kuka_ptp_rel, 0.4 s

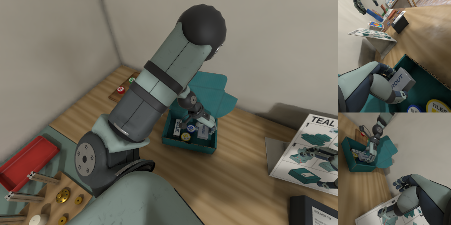R joints 141 60 41 121 21 -15 -79, 464 -148 243, 14 23 -96, 49 83 26, 66, tips 12 0 105, 18 79 106, 3 78 105, -11 79 103. L joints 130 -3 -24 124 -54 7 -66, 417 166 88, -1 -1 -100, -57 82 0, 40, tips 12 -11 104, 18 -64 105, 3 -64 105, -11 -64 102. Torso joints 725. Base. Head 48 54. Camera 103 51 648, 39 43 -81, 74 -67 0

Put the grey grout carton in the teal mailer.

R: PTP_REL {A1 0.20, A2 0.35, A3 -0.10, A4 0.19, A5 0.13, A6 -0.04, A7 -0.16}
R: GRIP(65.6)
L: PTP_REL {A1 -11.86, A2 2.52, A3 3.31, A4 -6.17, A5 1.57, A6 6.40, A7 -2.59}
L: GRIP(25.4)
L: SET_thumb({thumb_x 0.1, thumb_y 4.0, thumb_z 1.0})
L: SET_index({index_x 0.2, index_y -1.9, index_z 0.1})
